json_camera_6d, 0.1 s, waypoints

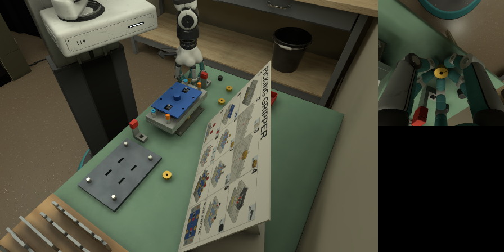R 0 -180 1017, 2 68 73, 78 -47 42, 28, tips 0 -22 146, 21 -7 147, 13 18 147, -13 18 147, -21 -7 147. Base. Camera 636, -2 -68 -73
{"arm": {"position": [0.000, -0.180, 1.017], "rotation": [-0.628, -0.560, 0.540, 0.778, -0.468, 0.419], "gripper": 0.028, "thumb": [0.000, -0.022, 0.146], "index": [0.021, -0.007, 0.147], "middle": [0.013, 0.018, 0.147], "ring": [-0.013, 0.018, 0.147], "little": [-0.021, -0.007, 0.147]}, "base": [0.000, 0.000, 0.000]}

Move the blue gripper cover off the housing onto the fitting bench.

{"arm": {"position": [0.000, -0.180, 1.017], "rotation": [-0.635, -0.555, 0.537, 0.772, -0.475, 0.422], "gripper": 0.019, "thumb": [0.000, -0.017, 0.146], "index": [0.017, -0.005, 0.147], "middle": [0.010, 0.013, 0.147], "ring": [-0.010, 0.014, 0.147], "little": [-0.016, -0.006, 0.147]}, "base": [0.000, 0.000, 0.000]}
